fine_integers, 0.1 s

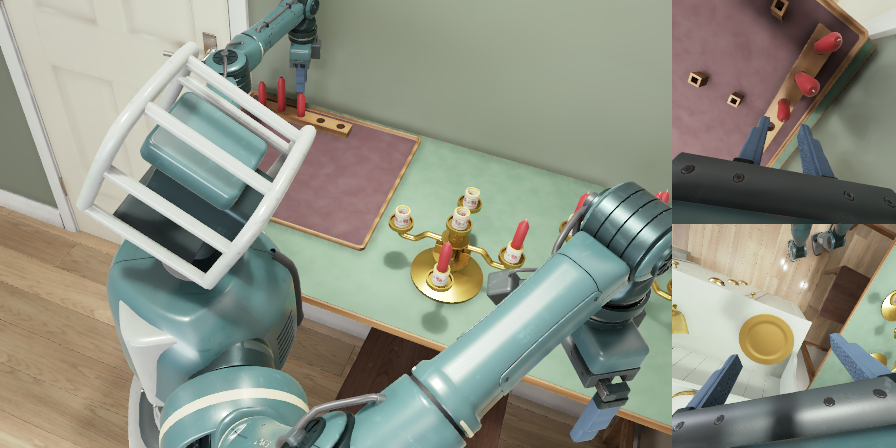R 372 -305 473, 0 0 -100, 0 100 0, 110. L 296 767 122, 0 0 -100, 27 96 0, 36. Base. Camera 58 -603 1040, 17 68 -71, 98 -20 4
37164,-30467,47271,1,-31416,-8,11000,29560,76748,12193,4340,31115,12,3601,0,0,0

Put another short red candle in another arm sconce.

37164,-30465,47268,1,-31415,-7,11000,29561,76747,11292,4331,31115,15,3601,-1,-2,0
